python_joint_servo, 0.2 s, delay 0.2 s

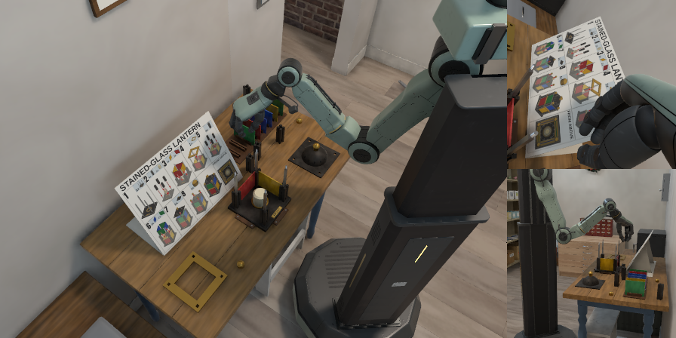R joints -62 14 117 20 -95 -36, 257 502 250, 13 8 -99, -24 97 5, 12, tips 20 41 148, 31 72 150, 8 72 150, -13 48 80. Torso joints 747. Base. Camera -712 537 1285, 61 -4 -79, -5 -100 1
arm.servo_j([-1.083, 0.251, 2.044, 0.348, -1.665, -0.624])
arm.gripper.move(0.012)
arm.move_thumb(0.020, 0.041, 0.148)
arm.move_index(0.031, 0.072, 0.150)
arm.move_middle(0.008, 0.072, 0.150)
arm.move_ring(-0.013, 0.048, 0.080)
torso.move(0.747)
base.move(0.000, 0.000, 0.000)

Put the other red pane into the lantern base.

arm.servo_j([-0.876, 0.340, 1.742, 0.585, -1.648, -1.054])
